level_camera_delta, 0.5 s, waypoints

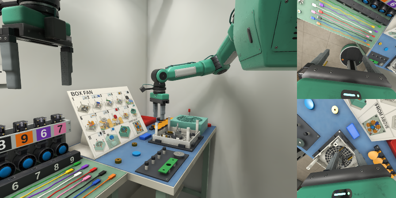R 56 213 928, 0 100 -1, -51 1 86, 53. L -204 14 359, 0 100 0, 30 0 96, 110. Base. Camera 336, 0 13 99, 100 -1 0

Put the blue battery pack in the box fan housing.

R434538507501448500500 L500500500500500500500 B500500500
